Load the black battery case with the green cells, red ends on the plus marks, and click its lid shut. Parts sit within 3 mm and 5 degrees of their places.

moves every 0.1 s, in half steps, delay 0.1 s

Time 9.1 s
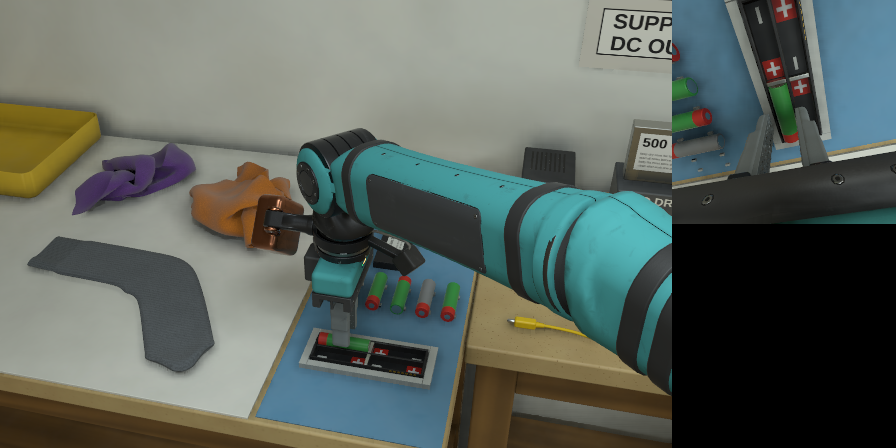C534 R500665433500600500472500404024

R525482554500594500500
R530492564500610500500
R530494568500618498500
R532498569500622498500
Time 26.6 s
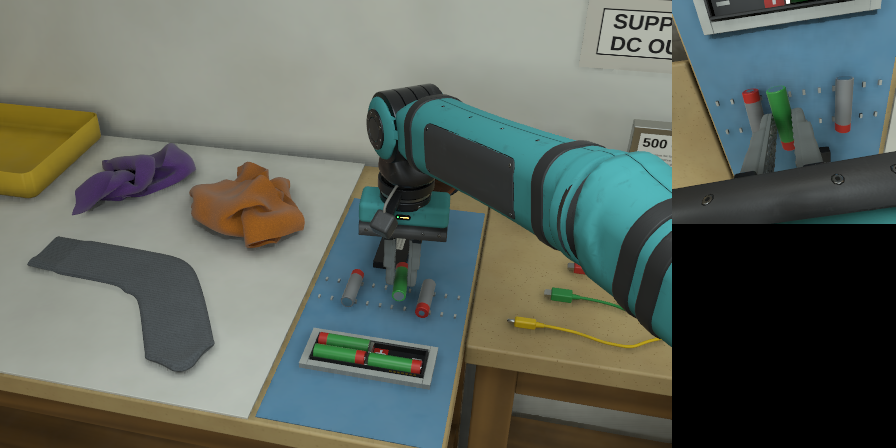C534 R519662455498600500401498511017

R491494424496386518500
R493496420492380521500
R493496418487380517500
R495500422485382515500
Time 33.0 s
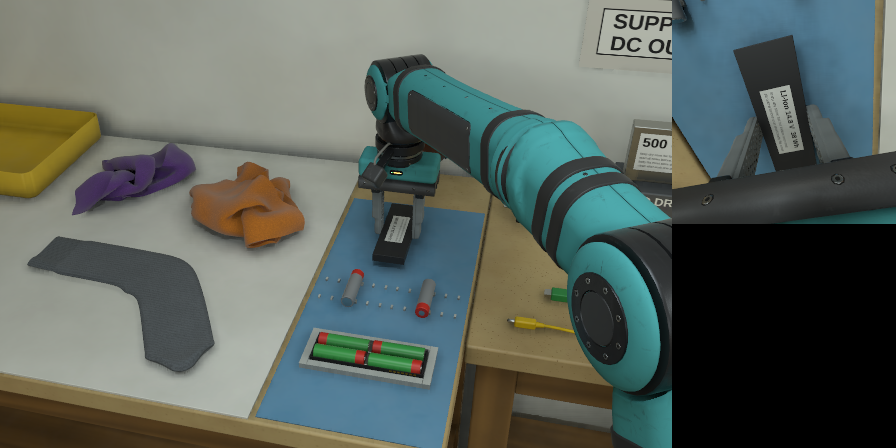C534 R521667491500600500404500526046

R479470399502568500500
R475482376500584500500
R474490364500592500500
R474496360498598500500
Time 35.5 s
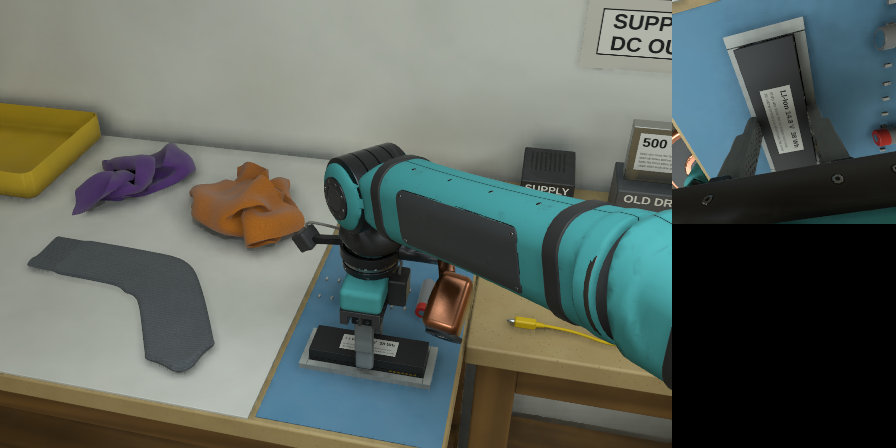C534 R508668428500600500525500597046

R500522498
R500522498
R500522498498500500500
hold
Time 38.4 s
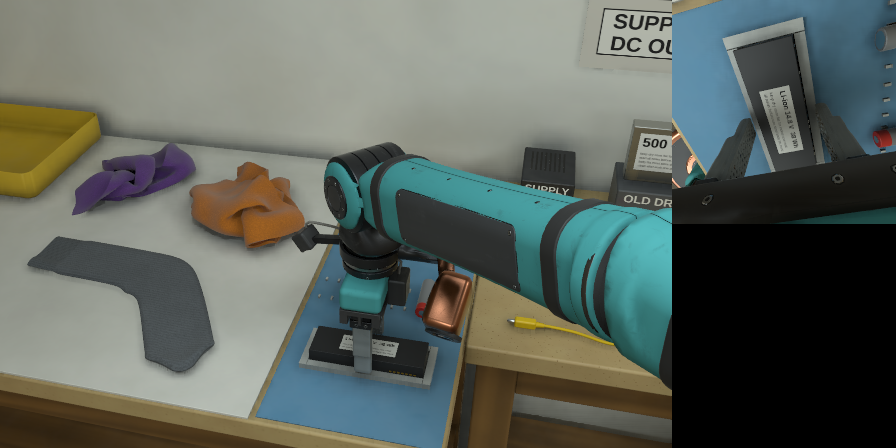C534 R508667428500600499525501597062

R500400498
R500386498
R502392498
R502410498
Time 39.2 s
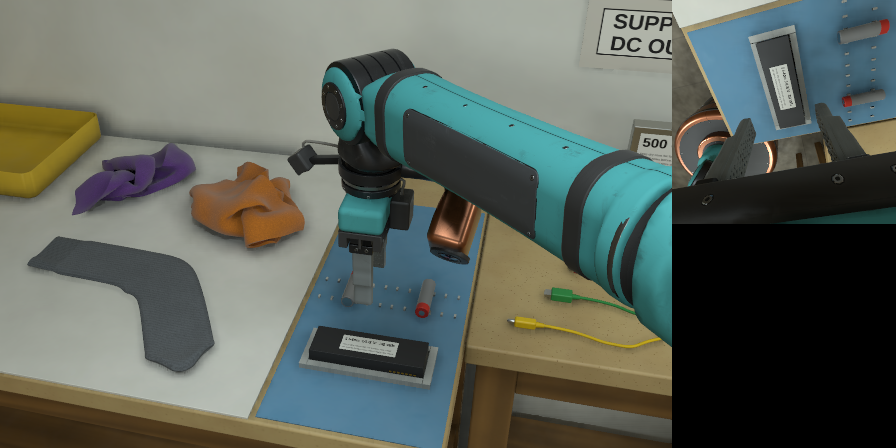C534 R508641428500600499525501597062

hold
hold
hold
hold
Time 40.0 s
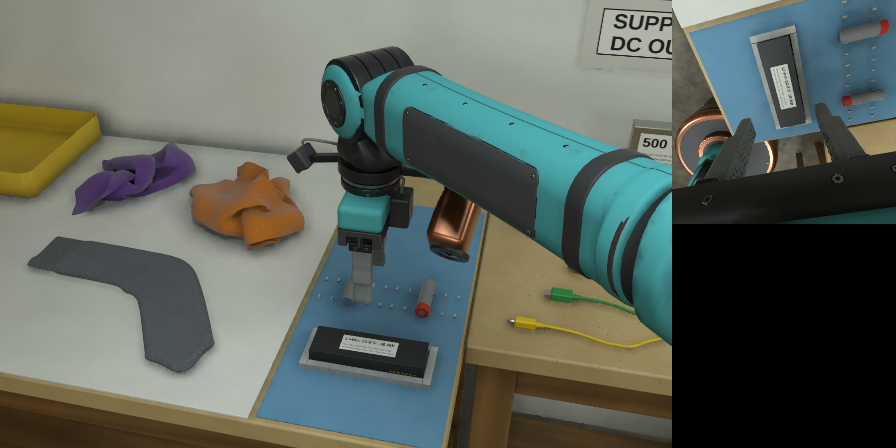C534 R508641428500600499525501597062

done
